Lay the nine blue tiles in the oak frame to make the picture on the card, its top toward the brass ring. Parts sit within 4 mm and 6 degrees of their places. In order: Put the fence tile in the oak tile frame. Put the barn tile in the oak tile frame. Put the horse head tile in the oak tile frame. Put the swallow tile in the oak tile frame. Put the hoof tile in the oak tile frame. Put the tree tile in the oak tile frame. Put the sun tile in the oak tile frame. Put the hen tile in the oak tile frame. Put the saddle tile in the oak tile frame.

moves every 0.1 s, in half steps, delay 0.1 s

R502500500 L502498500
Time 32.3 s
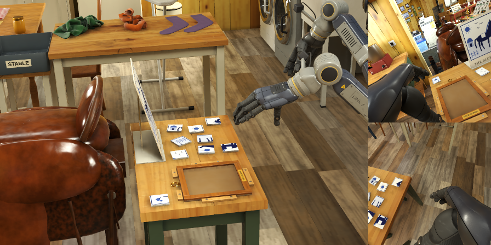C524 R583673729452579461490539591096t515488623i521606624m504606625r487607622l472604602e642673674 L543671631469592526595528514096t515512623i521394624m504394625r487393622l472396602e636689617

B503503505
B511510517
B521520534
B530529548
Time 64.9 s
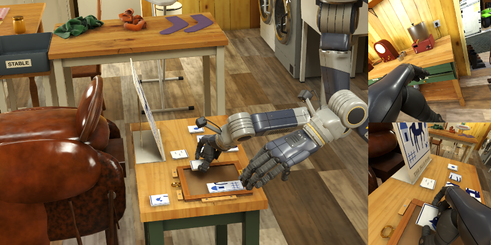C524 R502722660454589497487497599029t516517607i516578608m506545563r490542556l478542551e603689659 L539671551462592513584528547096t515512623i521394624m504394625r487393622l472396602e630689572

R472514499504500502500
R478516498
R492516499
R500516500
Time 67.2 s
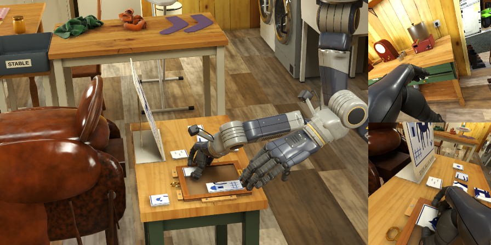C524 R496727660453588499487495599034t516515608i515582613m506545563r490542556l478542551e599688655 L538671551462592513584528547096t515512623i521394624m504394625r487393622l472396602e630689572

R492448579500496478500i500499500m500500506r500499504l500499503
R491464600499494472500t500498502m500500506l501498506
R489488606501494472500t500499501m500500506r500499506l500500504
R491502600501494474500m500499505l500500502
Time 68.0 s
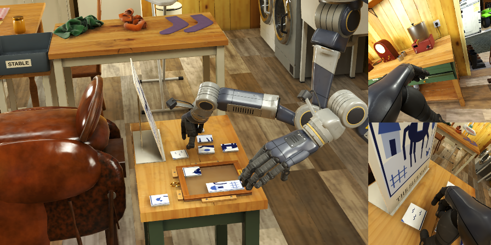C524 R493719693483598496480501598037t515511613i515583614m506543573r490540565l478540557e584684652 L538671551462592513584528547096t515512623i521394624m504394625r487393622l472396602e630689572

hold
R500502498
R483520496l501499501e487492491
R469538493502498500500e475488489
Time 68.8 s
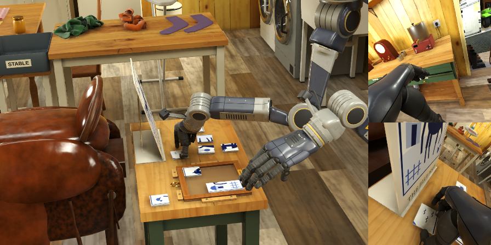C524 R487728692483599497479499598037t515511613i515583614m506543574r490540566l479539560e579682651 L538671551462592513584528547096t515512623i521394624m504394625r487393622l472396602e630689572

R502508502t501505494i501495494
R502508500t501505495i501495495
R500506500t501503497i501496498
R500504500t500501500i500501500
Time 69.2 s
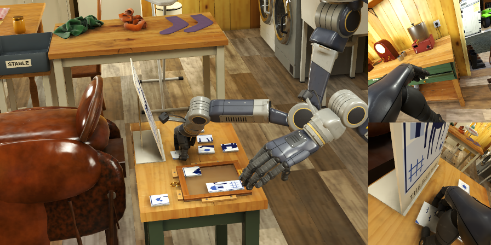C524 R487730692483599497479499598030t516515608i516578608m506543574r490540566l479539560e579682651 L539671551462592513584528547096t515512623i521394624m504394625r487393622l472396602e630689572

Rt500502500i500498500m500500499r500500499l500500499
Rt500504500i501496500m500500497r500500497l500500498
Rl500500497
Rt500504499i500496499m500500497r500500497
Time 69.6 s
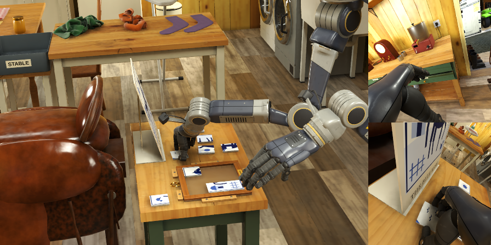C524 R487730692483598497479499598029t516516607i516578608m506544572r490540564l479539558e579682651 L539671551462592513584528547096t515512623i521394624m504394625r487393622l472396602e630689572

R502500500i500496499m500500497r500500497l501501497
R502486500m500500497
R504468500500498500500
R509446493498484500500m500500498r500501498l500501499
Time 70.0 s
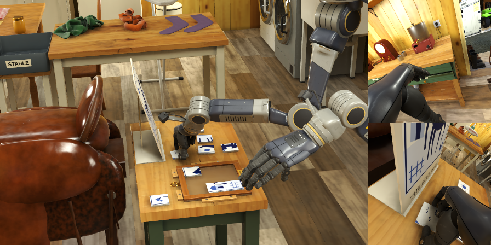C524 R487728691483599497479499598029t516517607i516578608m506544569r490540561l479540555e579682651 L538671551462592513584528547096t515512623i521394624m504394625r487393622l472396602e630689572

R515434486498468500500t501506498i501493498m500501498l500501498
R518450484500462500500
R518478484500462500500t500507498i501492498m500500497r500501498l500501498
R514494482498462500500
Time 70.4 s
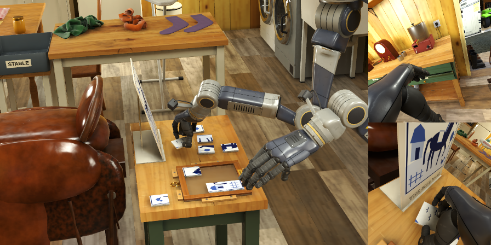C524 R490717688484599493457500590029t517517607i516578608m506544567r490541559l479541553e584684652 L539671551462592513584528547096t515512623i521394624m504394625r487393622l472396602e630689572

R514498482498462500500m500500497r500501498l500501498
R514498484500462500500
R514498484500462500500r499501498
R512498483498462500500
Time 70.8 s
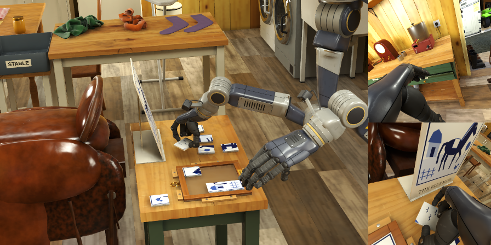C524 R492717684487599488432500574029t517517607i516578608m506544563r490542557l478542551e591687658 L538671551462592513584528547096t515512623i521394624m504394625r487393622l472396602e630689572

R512500483498462498500
R512500483500462500500
R510498483500462500500
R510498483498462500500
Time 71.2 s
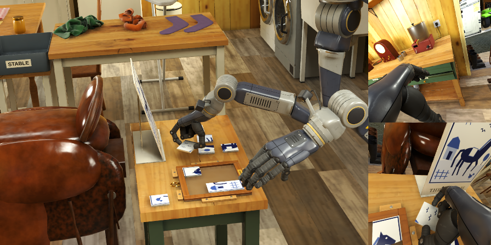C524 R495717680492599485414501551029t517517607i516578608m506544563r490543556l478542551e596689662 L538671551462592513584528547096t515512623i521394624m504394625r487393622l472396602e630689572

R510498483498462500500
R510498483500462498500
R508498481500462498500
R508500481500462500500
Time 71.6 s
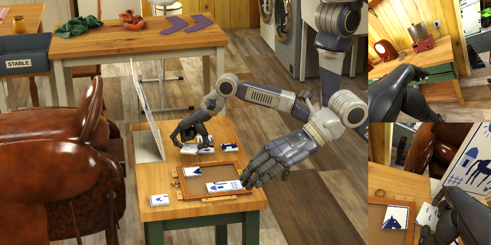C524 R497717676498598483403502523029t517517607i516578608m506544563r490543556l478542551e596689664 L538671551462592513584528547096t515512623i521394624m504394625r487393622l472396602e630689572

R508498481500464500500
R506498481500464500500
R504498481500462500500
R506500481500462498500
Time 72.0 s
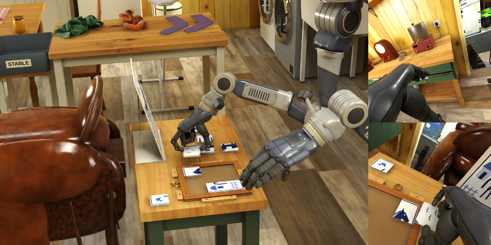C524 R498717672503599483400502495029t517517607i516578608m506544563r490543556l478542551e594689664 L538671551462592513584528547096t515512623i521394624m504394625r487393622l472396602e630689572

R506498481500462498500
R504498479500462500500
R504498479500462500500e469490489
R504500481500462498500
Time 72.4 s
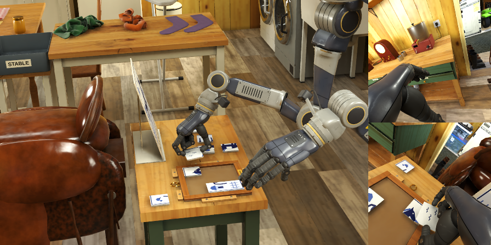C524 R499717667509599485406503466029t517517607i516578608m506544563r490543556l478542551e588688663 L538671551462592513584528547096t515512623i521394624m504394625r487393622l472396602e630689572

R502498480500462498500
R502498480500462500500
R502498480500462500500
R502498480500462500500t498506498m500501499
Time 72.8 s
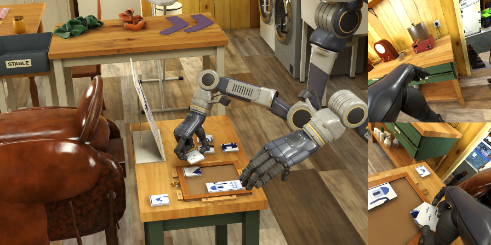C524 R499717663513598489420504440029t517517607i516578608m506544563r490543556l478542551e581685662 L538671551462592513584528547096t515512623i521394624m504394625r487393622l472396602e630689572

R500498480500464500500
R500498478500464500500
R500498478500462498500
R500498480500462498500
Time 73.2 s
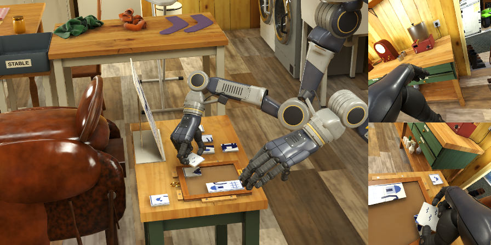C524 R499717658516598493441504419029t515518607i516578608m506545562r490543556l478542551e575683662 L538671551462592513584528547096t515512623i521394624m504394625r487393622l472396602e630689572

R498498480500462500500
R498498478502462502500
R498498478502464500500
R498498478500464500500
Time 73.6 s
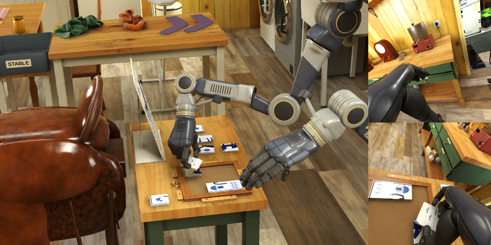C524 R498717654518598499467505406029t515518607i516578608m506545562r490543556l478542551e567679662 L538671551462592513584528547096t515512623i521394624m504394625r487393622l472396602e630689572

R496498478500462500500
R496502478500462500500
R496508478500464502500
R496518480500466500500
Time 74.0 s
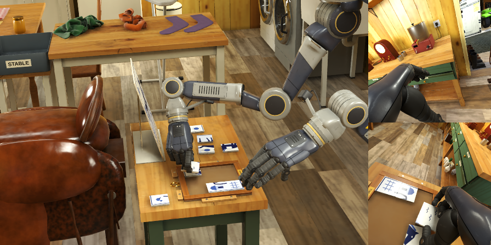C524 R497718649518598504496505400029t515518607i516578608m506545562r490543556l478542551e560675663 L538671551462592513584528547096t515512623i521394624m504394625r487393622l472396602e630689572

R496524484500472500500
R499516492500484502500
R502504498
hold
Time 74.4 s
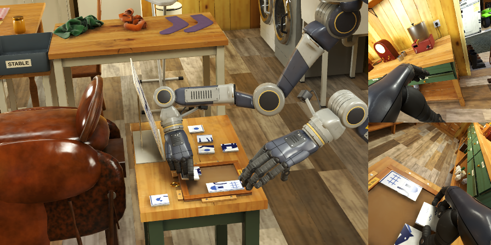C524 R496722646516598508513506401029t515518607i516578608m506545562r490543556l478542551e556671663 L538671551462592513584528547096t515512623i521394624m504394625r487393622l472396602e631689572

hold
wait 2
R502498498
hold
hold
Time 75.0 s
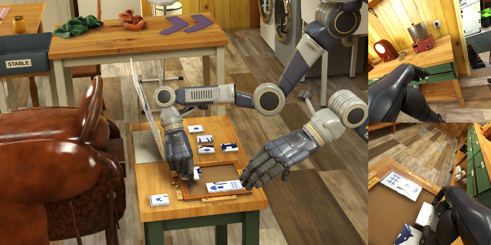C524 R496722646516598508513506401029t515518607i516578608m506545562r490543556l478542551e556671663 L538671551462592513584528547096t515512623i521394624m504394625r487393622l472396602e631689572

R502498500
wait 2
R516506502502500500500
R528514503504500500500
R525516503
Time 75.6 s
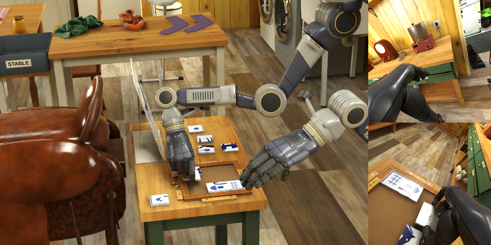C524 R498723646516598509513507401029t515518607i516578608m506545562r490543556l478542551e557672663 L538671551462592513584528547096t515512623i521394624m504394625r487393622l472396602e630689572

R512514501
R506516499
R502516500
R496510504
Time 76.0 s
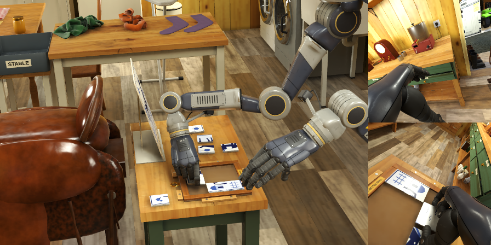C524 R500727647517598509513507401029t515518607i516578608m506545562r490543556l478542551e560674663 L538671551462592513584528547096t515512623i521394624m504394625r487393622l472396602e630689572

R495502509t501506499i502491497
R497500506
Rt500505499i501493498
Rt499502500i499498500
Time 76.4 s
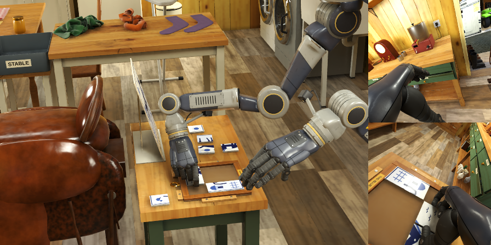C524 R499728647517598509513507401030t516517608i517577608m506545562r490543556l478542551e559673664 L539671551462592513584528547096t515512623i521394624m504394625r487393622l472396602e630689572

Rt499500500i499502502
Rt499499500i499503504
hold
hold
Ri500499499
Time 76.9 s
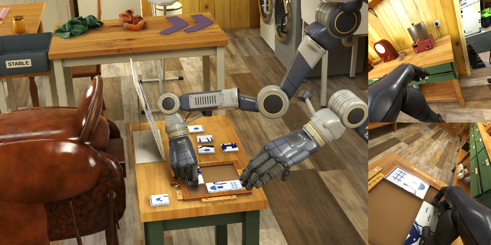C524 R499728648516598509513507401032t515516608i516580611m506545562r490543556l478542551e559673664 L538671551462592513584528547096t515512623i521394624m504394625r487393622l472396602e630689572

hold
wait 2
R502484500
R503466506500502500500t499497503i500503504
R505452526500516498500t499495506m500499504r500498502l500499501e502500496
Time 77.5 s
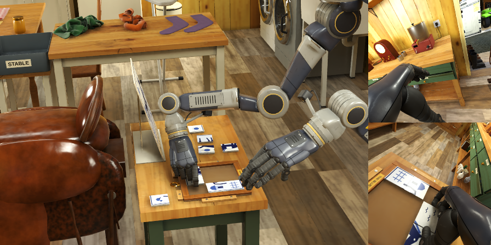C524 R499727648517598509513507401032t515516608i516579610m506545562r490543556l478542551e559673664 L538671551462592513584528547096t515512623i521394624m504394625r487393622l472396602e630689572

R509450549499530494500m500499506r500499504l501498505
R510466559499536492500t500498503l500499504
R509484561497538492500m500500506r500499506l501497504
R509494561497538494500t501500500m500500505l501498503
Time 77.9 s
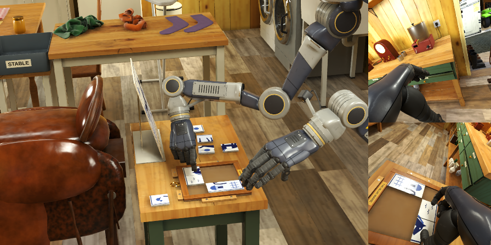C524 R500718656521598505494507400037t514511613i516583614m506544568r490541560l479540555e560675664 L538671551462592513584528547096t515512623i521394624m504394625r487393622l472396602e631689572

R509498561497536494500i499500500m500499505r500499505l501499503
R508500559497536494500r500500502l500500502
R508500559497538494500r500500502
R511500561495538494500l500500501
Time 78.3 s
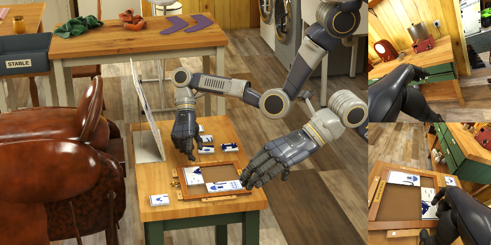C524 R502717670526597496466505406037t515511613i515583614m506543573r490540565l479539558e563677668 L538671551462592513584528547096t515512623i521394624m504394625r487393622l472396602e631689572

R511498561495536494500
R508498559495536494500
R510500559496536496500
R511500561496536496500
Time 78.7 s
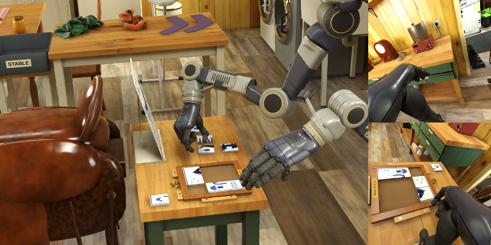C524 R503717683527595484441504420037t515511613i515583614m506543574r490540566l479539559e564678672 L538671551462592513584528547096t515512623i521394624m504394625r487393622l472396602e631689572

R511498561496538496500
R511498561494538497500
R512498559494536499500
R512498559494536499500
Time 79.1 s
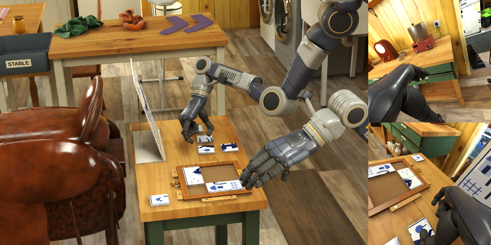C524 R505717696524593473420503440037t515511613i515583614m506543574r490540566l479539559e565679676 L538671551462592513584528547096t515512623i521394624m504394625r487393622l472396602e631689572

R513500561494538499500
R513500561494538499500e493496511
R512500559494536499500
R510502559494536501500
